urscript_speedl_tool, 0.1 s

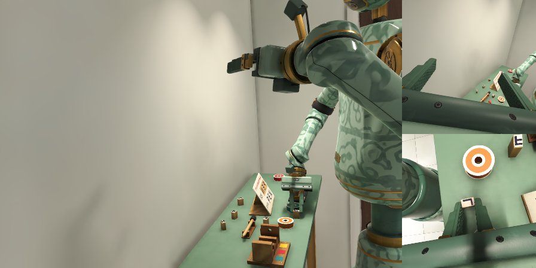R 310 524 1217, -19 85 -50, -94 -1 34, 21. L 115 4 683, -33 7 94, 93 20 32, 110. Base. Camera 553, -1 17 99, 100 9 0

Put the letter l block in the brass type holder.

speedl(in_tool([0.054, 0.003, -0.087, -0.01, -0.02, 0.06]), a=5) # right
rq_move(255) # right
speedl(in_tool([0.000, 0.000, 0.000, 0.00, 0.00, 0.00]), a=5) # left
rq_move(0) # left
set_base([0.000, 0.000, 0.00])
